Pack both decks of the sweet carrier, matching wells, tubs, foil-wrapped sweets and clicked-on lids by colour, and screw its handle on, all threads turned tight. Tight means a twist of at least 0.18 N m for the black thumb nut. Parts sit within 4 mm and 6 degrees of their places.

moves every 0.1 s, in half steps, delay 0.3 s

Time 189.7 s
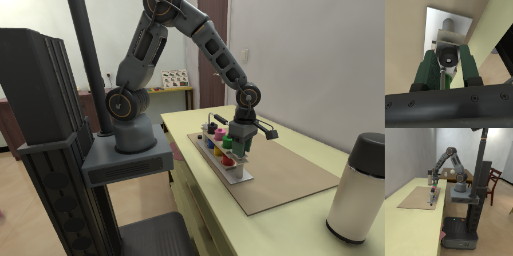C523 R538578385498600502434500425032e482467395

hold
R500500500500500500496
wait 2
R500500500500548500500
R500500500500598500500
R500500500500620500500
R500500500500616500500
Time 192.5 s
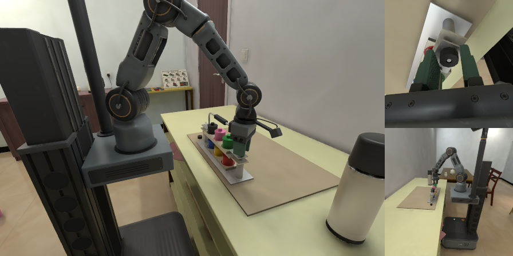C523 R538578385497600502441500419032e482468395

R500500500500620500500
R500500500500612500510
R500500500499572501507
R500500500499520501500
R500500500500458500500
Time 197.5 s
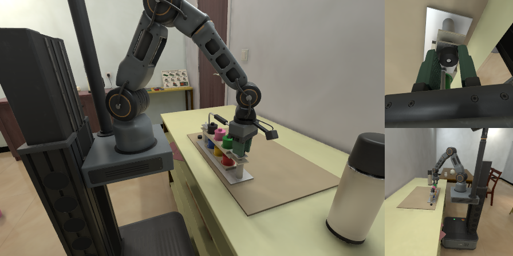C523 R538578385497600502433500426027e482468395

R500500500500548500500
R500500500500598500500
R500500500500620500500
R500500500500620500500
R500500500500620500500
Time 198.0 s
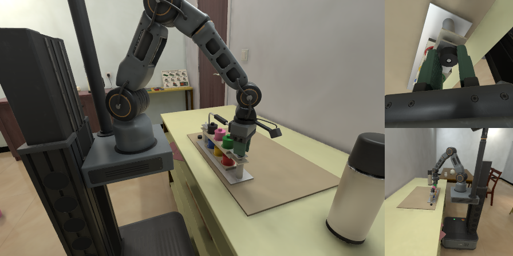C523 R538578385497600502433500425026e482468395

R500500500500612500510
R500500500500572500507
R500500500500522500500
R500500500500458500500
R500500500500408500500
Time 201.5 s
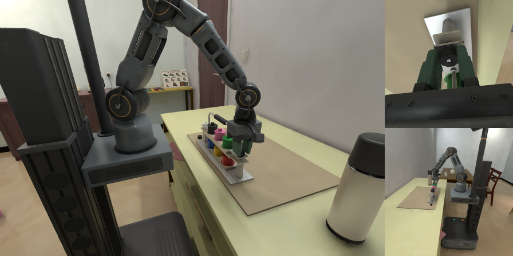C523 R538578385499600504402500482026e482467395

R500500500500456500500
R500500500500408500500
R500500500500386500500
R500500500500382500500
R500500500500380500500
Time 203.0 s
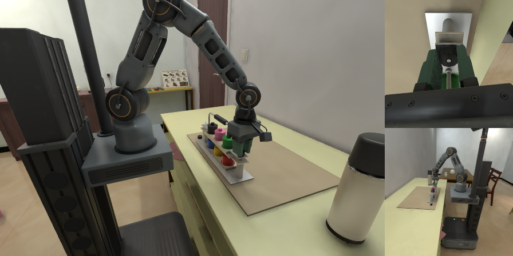C523 R538578385499600504408500461025e482467395

R501500499500520500500
R500500500500456500500
R500500500500408500500
R500500500500386500500
R500500500500380500500
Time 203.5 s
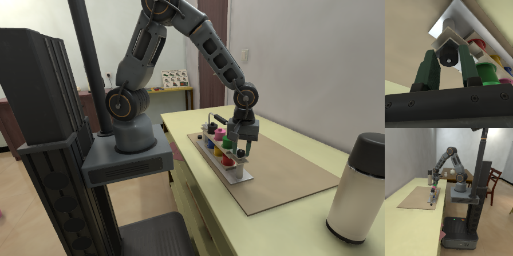C523 R538578385501600504406500533033e481467395

R500500500500380500500
R500500500500388500489
R500500500500428500500
R500500500500472500500
hold
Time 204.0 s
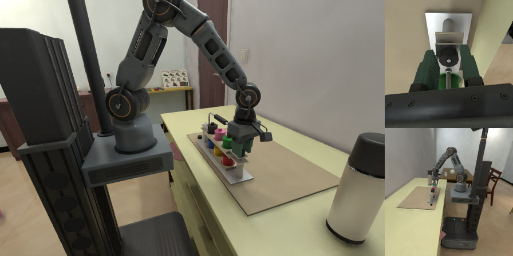C523 R538578385498600503419500441033e482467395

hold
hold
R499500499499500501496
hold
hold
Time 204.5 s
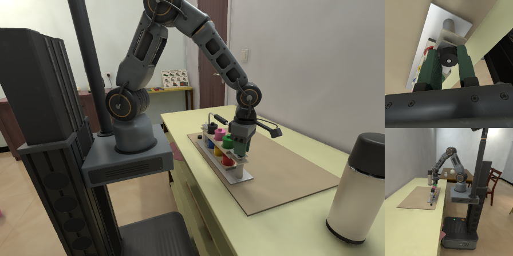C523 R538578385498600502442501418026e482468395

R500500500499548501500
R500500500499598501500
R500500500499620501500
R500500500499614501500
R500500500500586500500
R500500500500558500500
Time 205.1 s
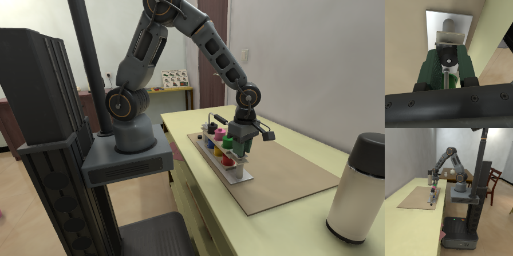C523 R538578385499600503412500452026e482468395

R500498500500544500500
R500498500500540500500
R500498500500538500500
R501498499500536500510
R501498499500524500507
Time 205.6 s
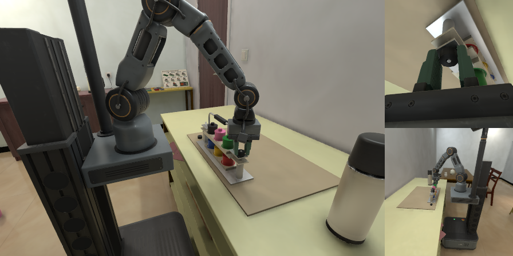C523 R538578385501600503401500514026e481467395

R503498500500502500500
R501498501500454500500
R499500501501408501500
R499502499501386501500
R499502499500382500500
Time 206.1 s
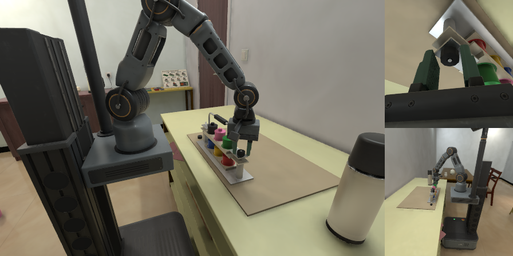C523 R539578385501600503404500530035e481467395

R500500500500382500500
R500500500500388500489
R500500500500428500500
R499500499500480500500
R500500500500542500500
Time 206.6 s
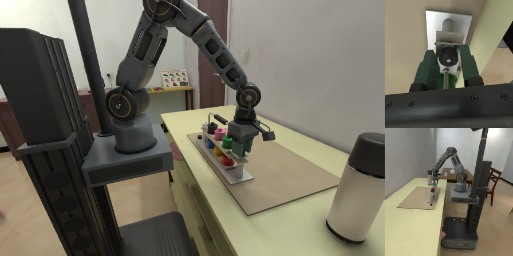C523 R538578385498600503425500434028e482468395

R500500500500592500500
R500500500500616500500
R500500500500618500500
R500500500500618500500
R500500500499610501510
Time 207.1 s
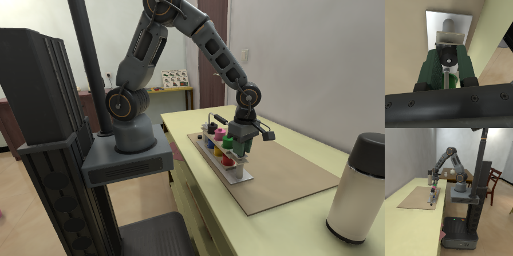C523 R538578385499600503412500452025e482468395

R501500501499572501507
hold
R500500500500504500500
hold
hold
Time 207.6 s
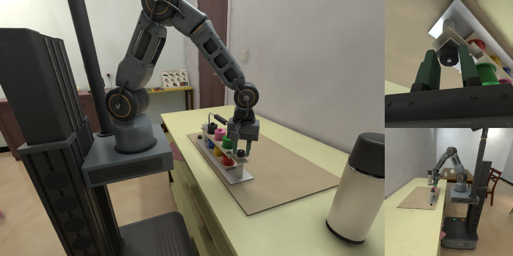C523 R538578385501600503406500534035e481467395

R500500500500492500500
R500500500500452500500
R500500500500410500500
R500500500500386500500
R500500500501382501500
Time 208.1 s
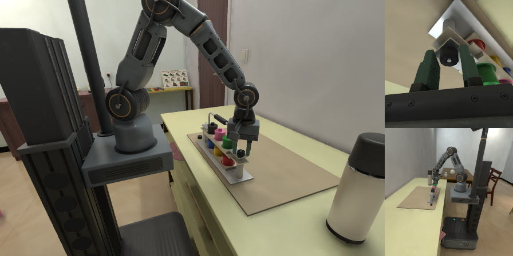C523 R538578385501600503404500529032e481467395

R500500500501382501500
R500500500500390500490
R500500500500428500500
R500500500500478500500
R500500500500542500500
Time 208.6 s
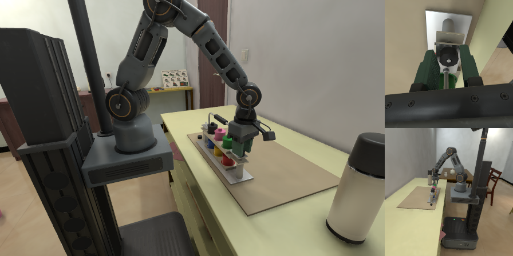C523 R538578385497600503425500434032e482468395

R499500499500592500500
R500500500500616500500
R500500500500618500496
R500500500500618500500
R500500500500612500510
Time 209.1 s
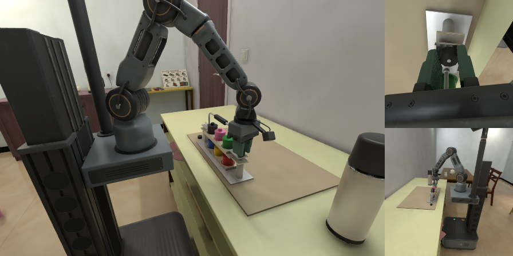C523 R538578385498600503412500452026e482468395

R501500499500572500507
R501500499500520500500
R501500499500458500500
R500500500500410500500
R499500501500384500500
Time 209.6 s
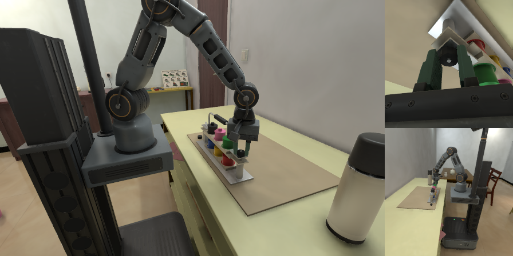C523 R538578385501600504406500533026e481467395

R500500500500380500500
R500500500500382500500
R500500500500390500489
R500500500500428500500
R499500499500480500500
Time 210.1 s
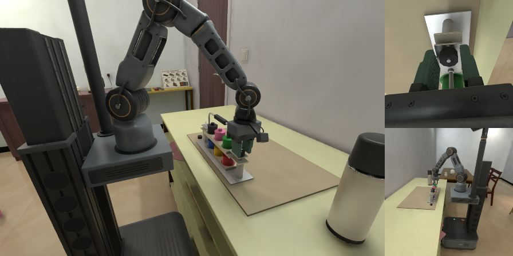C523 R538578385498600503413500451033e482467395

R499500499500544500500
R500500500500592500500
R500500500500616500500
R500500500500620500500
R500500500500618500500
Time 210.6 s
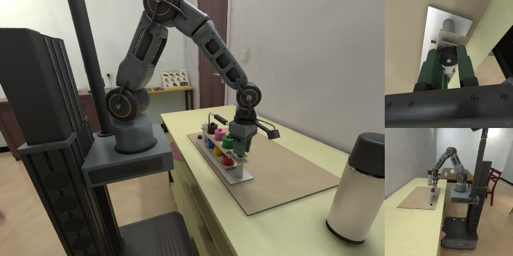C523 R538578385498600503425500434025e482468395

R501500499500610500510
R501500499500570500508
R501500499500528500500
hold
hold
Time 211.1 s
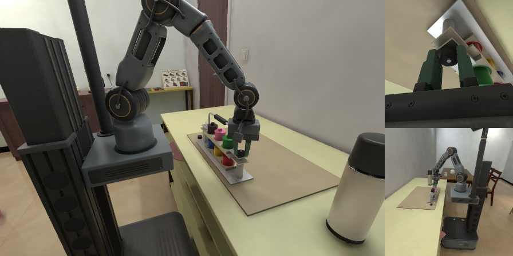C523 R538578385501600503404500529025e481467395

hold
R500500500500492500500
R500500500500452500500
R500500500500408500500
R500500500500386500500
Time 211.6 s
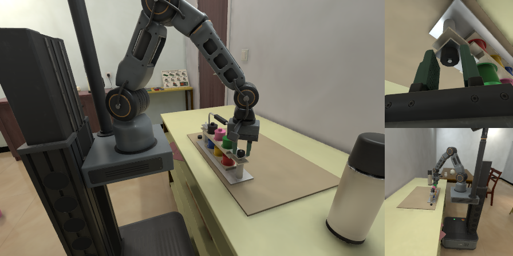C523 R538578385501600503406500534033e481467395

R499500501500382500500
R499500501500382500500
R500500500500388500489
R500500500500430500500
R500500500500472500500
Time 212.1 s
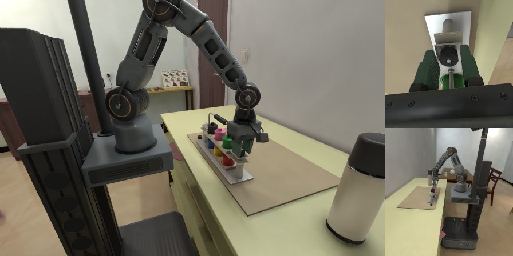C523 R538578385499600503413500451033e482467395

hold
hold
hold
hold
R499500499499500501496
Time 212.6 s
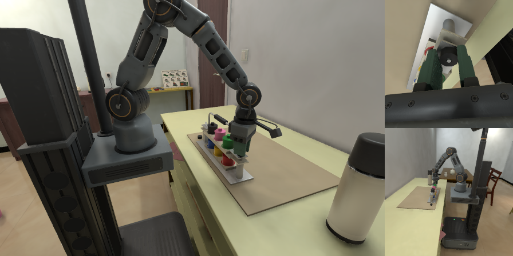C523 R538578385498600502441501419026e482468395

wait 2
R499500499499548501500
R499500499499596501500
R500500500499618501500
R500498500499618501500
R501498499499618501500
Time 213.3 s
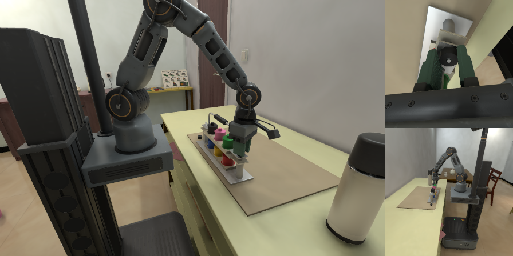C523 R538578385498600503425501434026e482468395

R501498499500610500510
R501498499500572500507
R501498499500520500500
R501498499500458500500
R501498499501410501500
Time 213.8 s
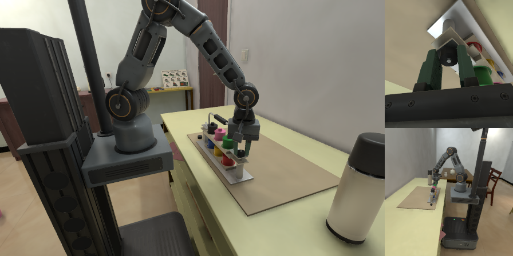C523 R538578385501600503404500529026e481467395

R500500500501388501500
R499502501500382500500
R500500500500382500500
R500500500500390500489
R500500500500430500500
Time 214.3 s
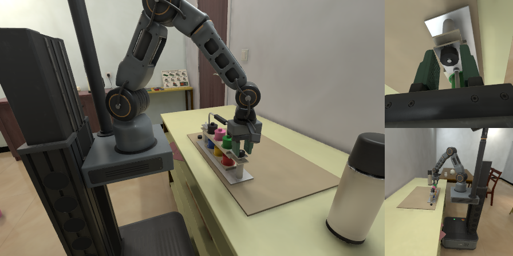C523 R538578385499600504404500472033e482467395

R497500500500480500500
R497500500500542500500
R497500500500590500500
R497500500500614500500
R499500501500620500500
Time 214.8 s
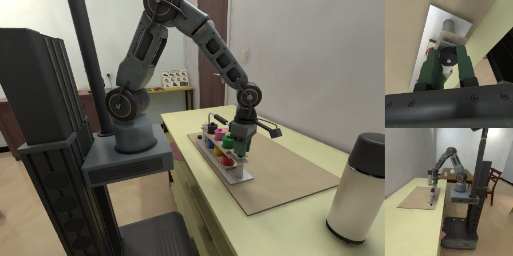C523 R539578385498600502436500423025e482468395

R500500500500620500500
R501500501500614500510
R501500501500574500508
R501500501500522500500
R501500501500458500500
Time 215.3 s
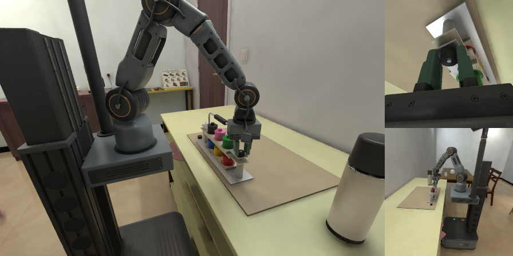C523 R538578385501600503401500513025e481467395

R501500501501410501500
R500500500501388501500
R499500499500382500500
R500500500500382500500
R500500500500390500489
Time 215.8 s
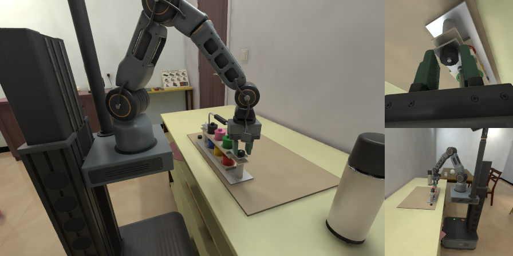C523 R538578385499600504400500492033e481467395

R500500500501430501500
R499500499501480501500
R499500499500542500500
R499500499499590499500
R500500500500614500500
